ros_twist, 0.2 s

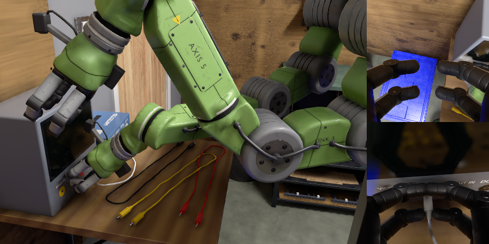R 657 156 911, 78 -6 -62, -8 -100 0, 0, tips 18 -6 130, 18 4 130, -18 12 131, -18 -11 130. L 576 338 1135, 60 8 -80, 14 -99 1, 19, tips 18 18 131, 18 -18 131, -18 -18 131, -18 18 131. Base. Camera 288 749 1324, 18 -91 -38, -98 -20 1

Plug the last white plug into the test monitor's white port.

right_twist: {linear: {x: -0.005, y: 0.001, z: 0.005}, angular: {x: 0.00, y: 0.00, z: 0.00}}
right_gripper: {position: 0.008}
right_thumb: {thumb_x: 0.000, thumb_y: -0.088, thumb_z: 0.040}
right_index: {index_x: 0.000, index_y: 0.113, index_z: 0.054}
right_middle: {middle_x: 0.000, middle_y: 0.102, middle_z: 0.055}
right_ring: {ring_x: 0.000, ring_y: -0.103, ring_z: 0.053}
left_twist: {linear: {x: 0.000, y: 0.000, z: 0.000}, angular: {x: 0.00, y: 0.00, z: 0.00}}
left_gripper: {position: 0.020}
left_thumb: {thumb_x: 0.000, thumb_y: 0.000, thumb_z: 0.000}
left_index: {index_x: 0.000, index_y: 0.000, index_z: 0.000}
left_middle: {middle_x: 0.000, middle_y: 0.000, middle_z: 0.000}
left_ring: {ring_x: 0.000, ring_y: 0.000, ring_z: 0.000}
cmd_vel: {linear: {x: 0.000, y: 0.000}, angular: {z: 0.00}}
